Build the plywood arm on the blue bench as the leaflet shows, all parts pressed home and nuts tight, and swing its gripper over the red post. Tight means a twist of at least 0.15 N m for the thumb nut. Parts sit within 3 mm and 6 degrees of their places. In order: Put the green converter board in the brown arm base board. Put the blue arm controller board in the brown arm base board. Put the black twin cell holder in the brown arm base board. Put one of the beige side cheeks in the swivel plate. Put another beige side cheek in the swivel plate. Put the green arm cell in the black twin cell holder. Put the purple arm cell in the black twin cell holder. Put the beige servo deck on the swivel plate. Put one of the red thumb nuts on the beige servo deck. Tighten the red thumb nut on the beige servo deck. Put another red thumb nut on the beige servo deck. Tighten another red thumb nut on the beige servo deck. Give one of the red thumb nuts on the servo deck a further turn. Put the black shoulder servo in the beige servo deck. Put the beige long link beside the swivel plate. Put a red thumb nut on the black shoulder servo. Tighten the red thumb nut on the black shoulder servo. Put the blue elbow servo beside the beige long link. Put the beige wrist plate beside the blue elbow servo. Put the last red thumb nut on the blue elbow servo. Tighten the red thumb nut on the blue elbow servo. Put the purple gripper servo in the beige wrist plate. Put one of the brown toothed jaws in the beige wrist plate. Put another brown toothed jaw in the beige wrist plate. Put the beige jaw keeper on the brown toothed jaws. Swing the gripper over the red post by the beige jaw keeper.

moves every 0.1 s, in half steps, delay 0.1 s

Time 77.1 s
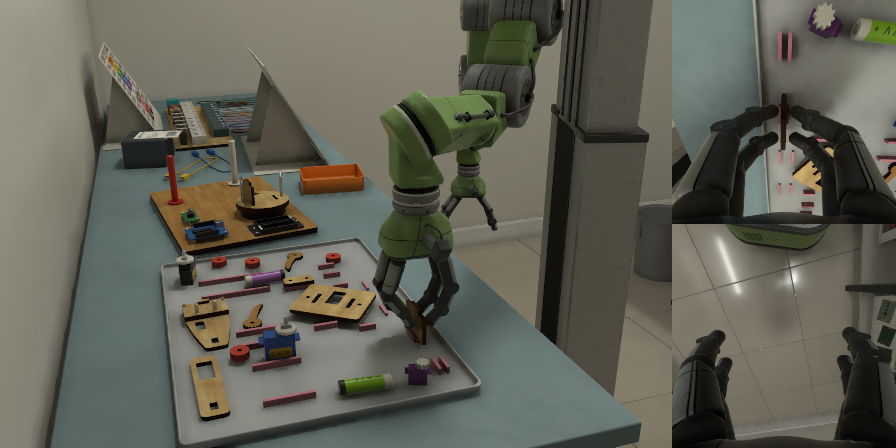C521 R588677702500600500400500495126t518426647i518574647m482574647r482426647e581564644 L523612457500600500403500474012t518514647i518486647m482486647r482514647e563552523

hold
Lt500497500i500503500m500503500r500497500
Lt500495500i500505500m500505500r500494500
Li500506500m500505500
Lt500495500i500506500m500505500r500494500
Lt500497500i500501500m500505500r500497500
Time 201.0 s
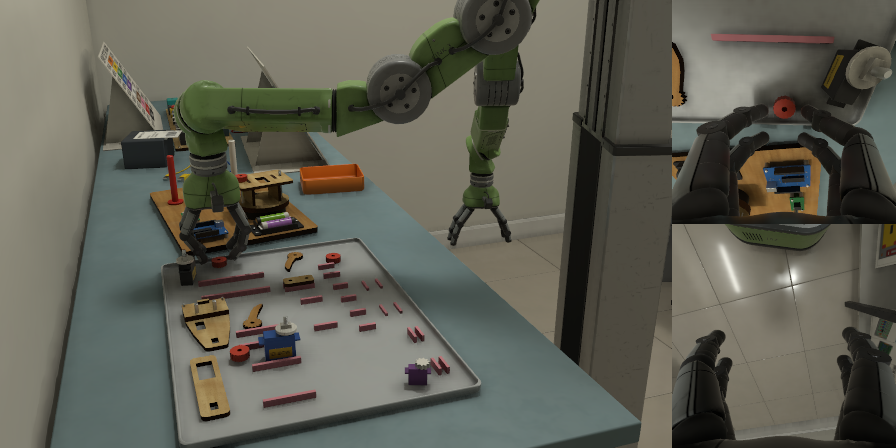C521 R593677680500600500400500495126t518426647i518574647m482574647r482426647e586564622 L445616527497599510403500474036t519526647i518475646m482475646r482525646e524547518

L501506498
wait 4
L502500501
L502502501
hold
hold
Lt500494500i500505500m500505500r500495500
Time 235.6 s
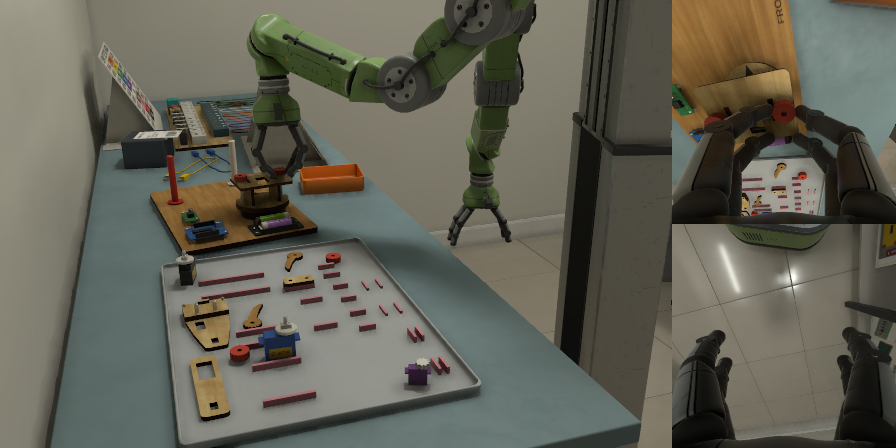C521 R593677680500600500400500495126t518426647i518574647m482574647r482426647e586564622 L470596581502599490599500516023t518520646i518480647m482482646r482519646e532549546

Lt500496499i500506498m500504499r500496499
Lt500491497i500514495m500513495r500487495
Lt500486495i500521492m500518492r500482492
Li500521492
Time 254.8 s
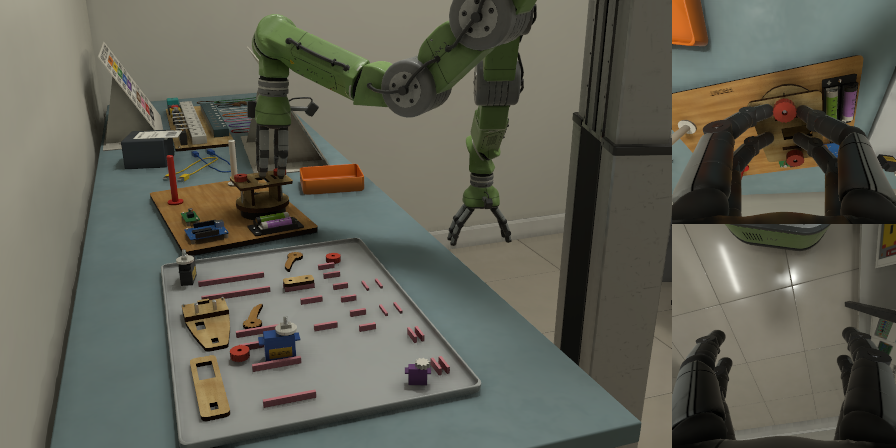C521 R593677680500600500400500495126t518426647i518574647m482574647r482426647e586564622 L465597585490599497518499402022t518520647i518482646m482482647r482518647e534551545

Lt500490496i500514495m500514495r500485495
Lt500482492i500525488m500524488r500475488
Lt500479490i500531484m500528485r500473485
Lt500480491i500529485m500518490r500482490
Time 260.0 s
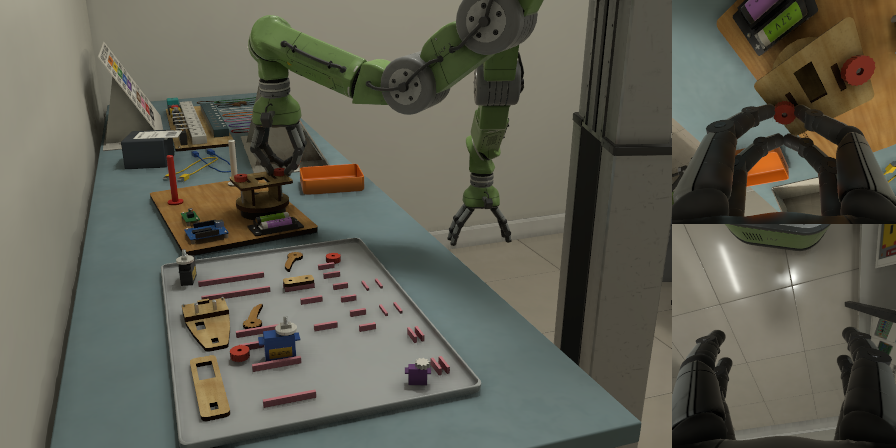C521 R593677680500600500400500495126t518426647i518574647m482574647r482426647e586564622 L470597589501600509402499520019t519518646i518483647m482493643r482507643e534549544

L501494498502486501500t499502500i500498500m500498500r500502500
L500486500503464499500t500503500i500497500m500497500r500503500
L496478498503434499500t500506500i500494500m500489502r500512502
L491476496500406500500t500505500m500487503r500514503
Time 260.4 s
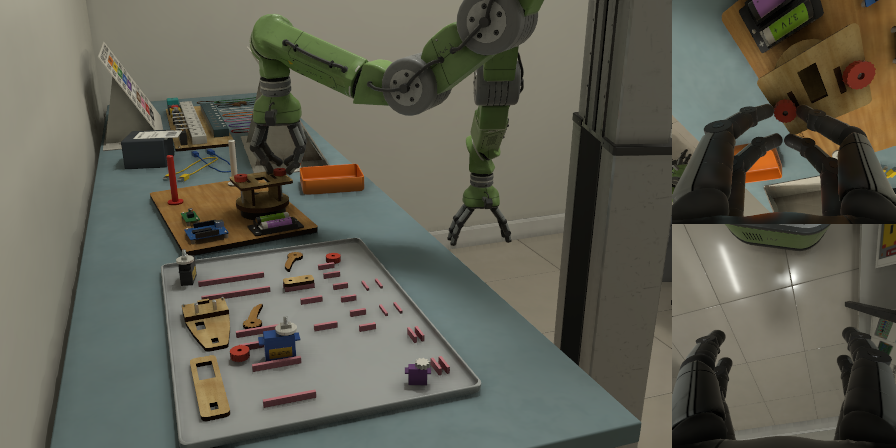C521 R593677680500600500400500495126t518426647i518574647m482574647r482426647e586564622 L470596590500600509400499508024t519521647i518480647m482491643r482509643e534550544

L476482489500390500500t500503500m500488503r500513503
L459492479500386500500m500492502
L448498470500384500500r500504501
L447498467500384500500m500497501
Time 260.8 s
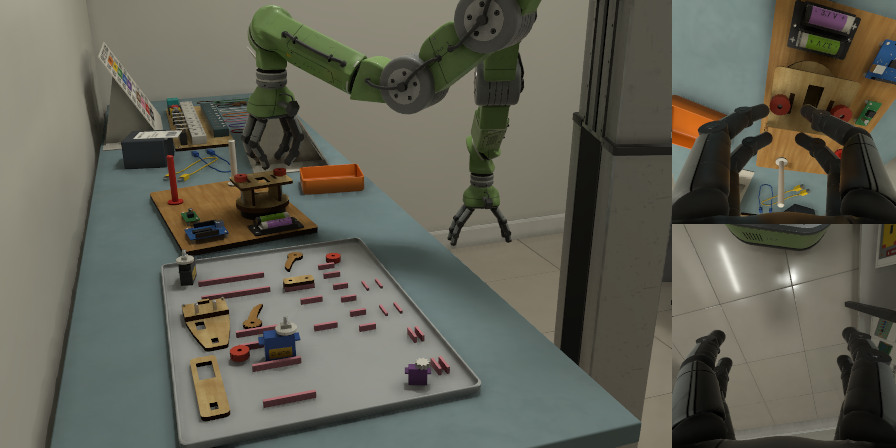C521 R593677680500600500400500495126t518426647i518574647m482574647r482426647e586564622 L465592588493600507422499437034t519526647i518475647m482478646r482523646e533549544

L450498465501384503500
L455498463501384503500r500501500
L459498464499384502500
L461496465499384502500
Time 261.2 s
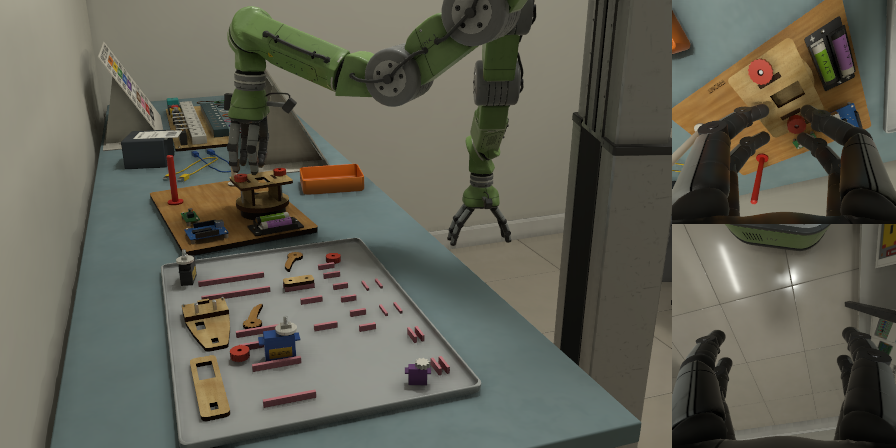C521 R593677680500600500400500495126t518426647i518574647m482574647r482426647e586564622 L453592580490599500496499400034t519526647i518475647m482475647r482524647e526545544

L473502468499384502500
L493510477502384501500
L509516484502384501500
L517518490499384502500
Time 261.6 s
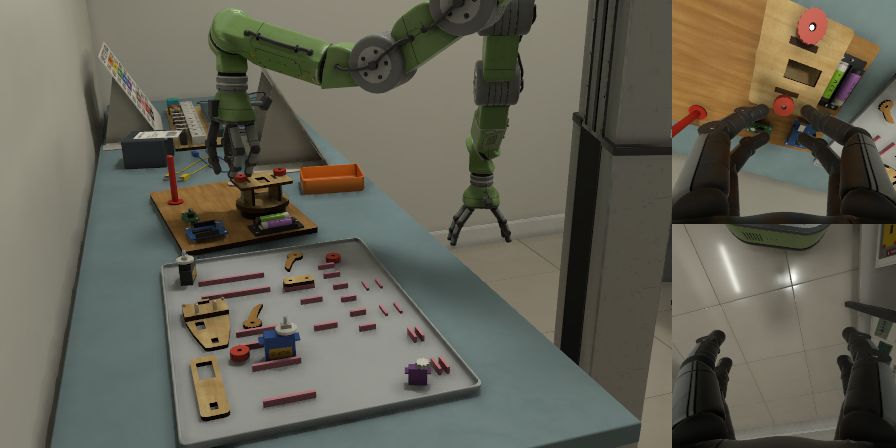C521 R593677680500600500400500495126t518426647i518574647m482574647r482426647e586564622 L448593574494599492572499431034t519526647i518475647m482475647r482525646e520540545

L516514494499408502500
L510506498500454500500
hold
hold
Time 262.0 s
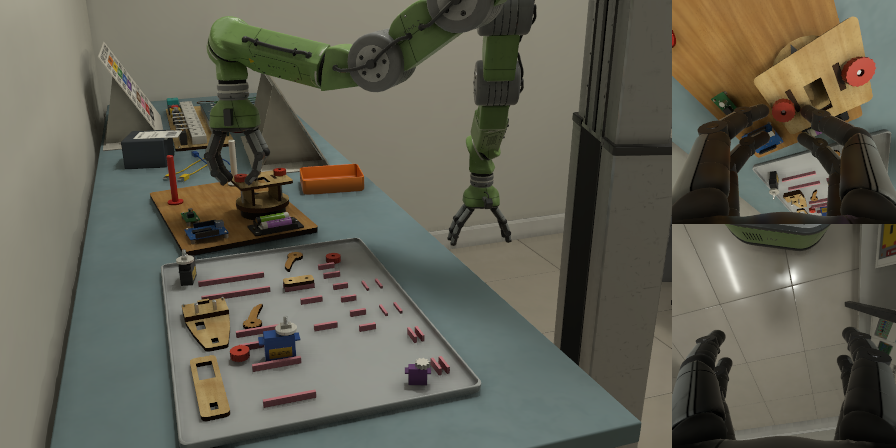C521 R593677680500600500400500495126t518426647i518574647m482574647r482426647e586564622 L450596573499599489599499487034t519526647i518475647m482475647r482525646e520539545

hold
Lt499494500i500505500m500505500r500495500
Lt499489500r500490500
Lt500495500i500505500m500506500r500495500
Lt500495500i500505500m500506500r500495500
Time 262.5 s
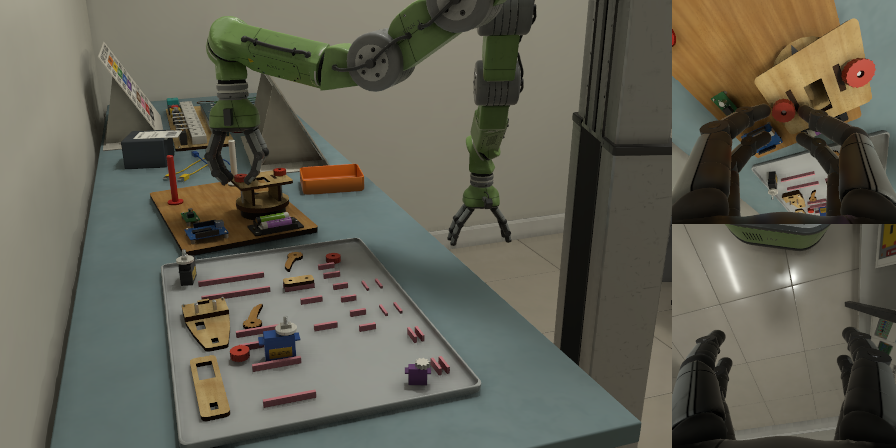C521 R593677680500600500400500495126t518426647i518574647m482574647r482426647e586564622 L450596573499599490599499487026t518520647i518478647m482478647r482521647e520539545

Lt500500499i500505500m500506500r500497500
Lt500495498i500506498m500505498r500494498
Lt500487495i500517493m500516493r500483493
Lt500479491i500527487m500524487r500475487
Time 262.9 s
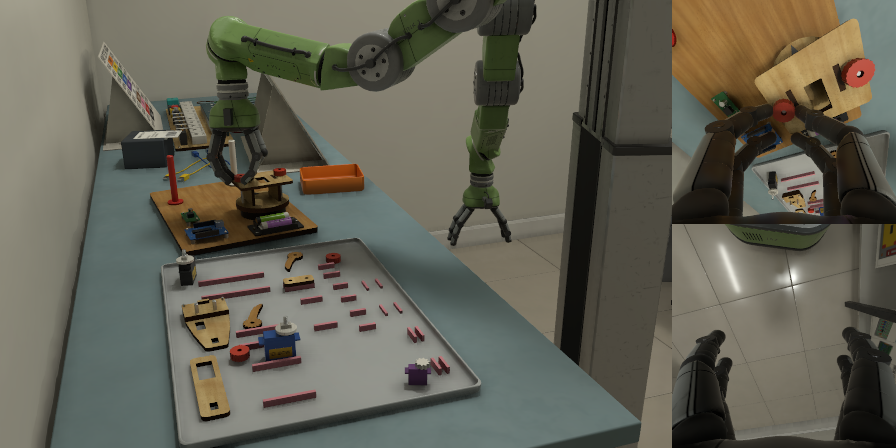C521 R593677680500600500400500495126t518426647i518574647m482574647r482426647e586564622 L450596573499599490599499487021t518518647i518481647m482484647r482516646e520539545

Li500527487m500522489r500478489
Lm500514493r500486493
Lt500482493i500525489m500512495r500488495
Lt500484494i500523491m500510496r500490496
L499498497501512503500t500485494i500522491m500509496r500491496
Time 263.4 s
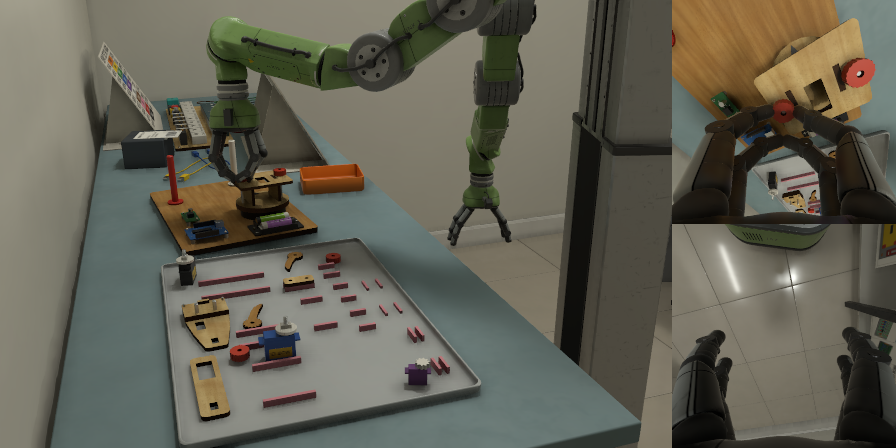C521 R593677680500600500400500495126t518426647i518574647m482574647r482426647e586564622 L450597573499599489599499486018t518516646i518482646m482494642r482505642e520539545

L496498498502534501500t500486494i500520492m500508496r500493496
L494498499500562500500t500488495i500517494m500505498r500495498
L490498502500588500500t500489496i500515495m500504499r500497499
L489498506500604500500t500490496i500514495m500502499r500497499
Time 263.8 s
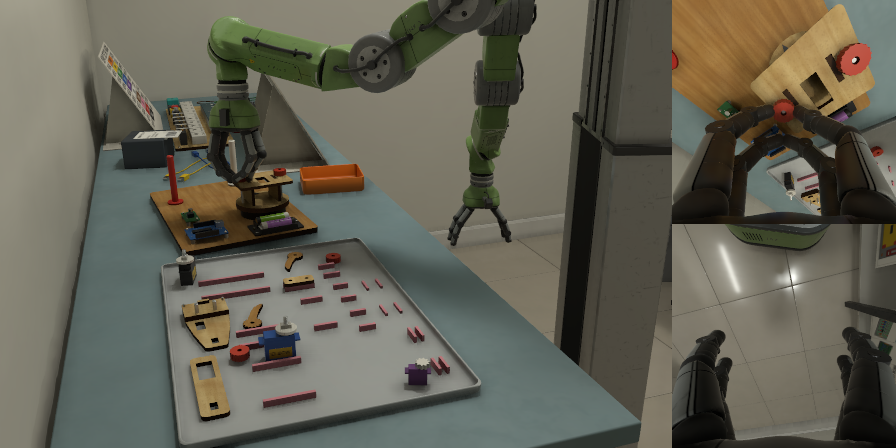C521 R593677680500600500400500495126t518426647i518574647m482574647r482426647e586564622 L449596573497599490593499463018t518516646i518482646m482494643r482505642e520540545

L490498509500608500500i500513495m500502499r500498499
L493498510500608500500t500491497m500501500r500499500
L495498511500610500500i500512496
L499500513500610500500t499492497m500501500r500499500
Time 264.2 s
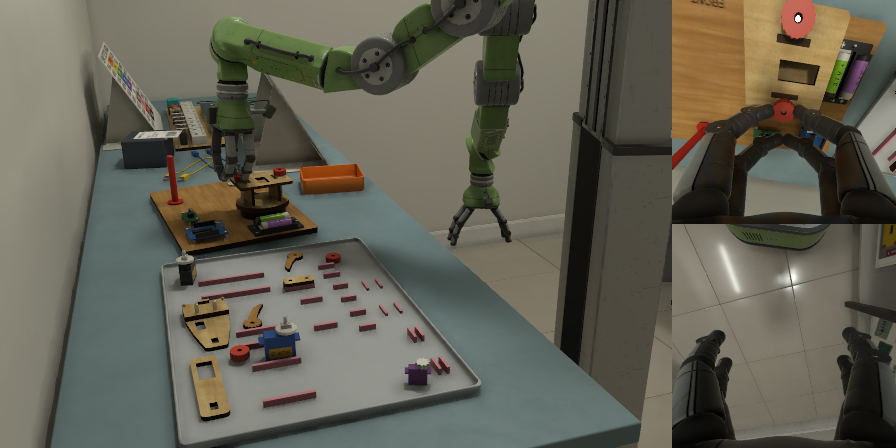C521 R593677680500600500400500495126t518426647i518574647m482574647r482426647e586564622 L447596576491599495541499409018t519516646i518482647m482493643r482506643e521541544

L501500513500610500500i500511496m500501499r500500499
L505500513500610500500t499493498i500510497m500499500r500501500
L509498510500610500500t500494498
L511498509500610500500
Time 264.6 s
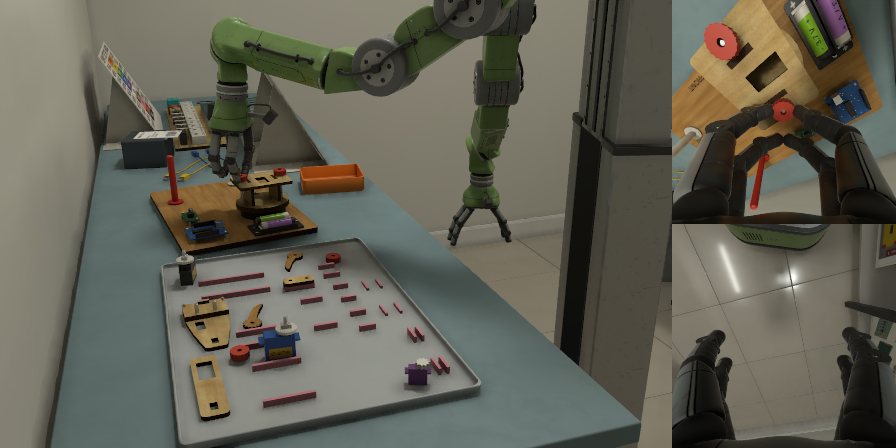C521 R593677680500600500400500495126t518426647i518574647m482574647r482426647e586564622 L446597579490599503462499407018t519516646i518482647m482492643r482507643e522541544

L514500508500610500500
L515500507501610498500t499494498
L516500503501610498500
L513498501502586501500
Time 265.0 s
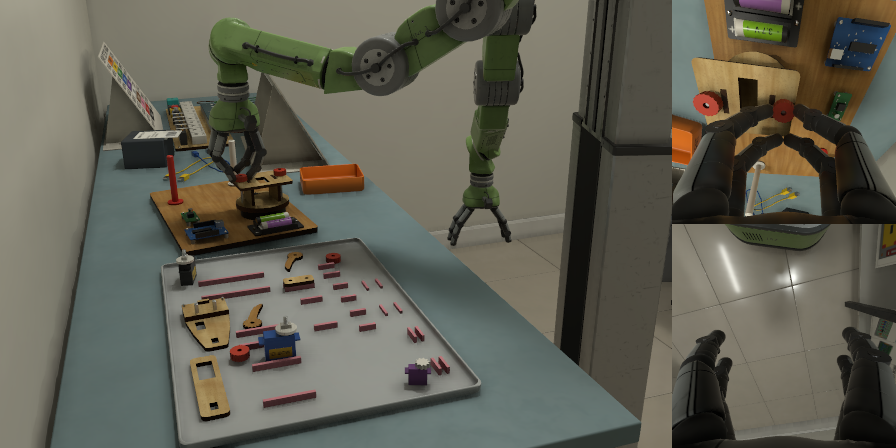C521 R593677680500600500400500495126t518426647i518574647m482574647r482426647e586564622 L449597581496600508407499462019t520516647i518481647m482492644r482507643e521541543

L507498503502544501500
hold
Li501508497m500498501r500502501
Li501509497m500499501r500501501
